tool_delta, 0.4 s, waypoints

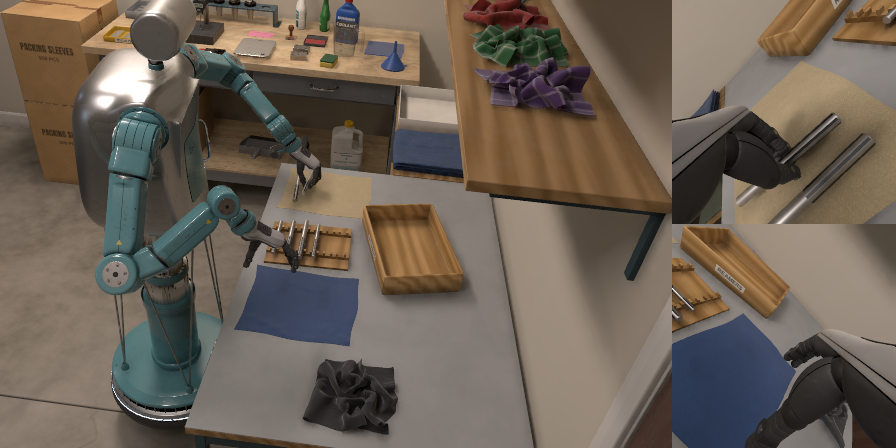R -105 990 1152, 0 100 0, 100 0 2, 96, tips 15 -12 123, 21 106 124, 4 106 125. L -28 1136 1760, -1 100 0, -99 -1 13, 2, tips 15 -38 125, 21 -55 126, 4 -55 125. Base. Camera 1960, 4 59 80, 100 -6 0

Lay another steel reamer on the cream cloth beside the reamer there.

R500500500 L500500507500500500498t500498499i500501500m500501500
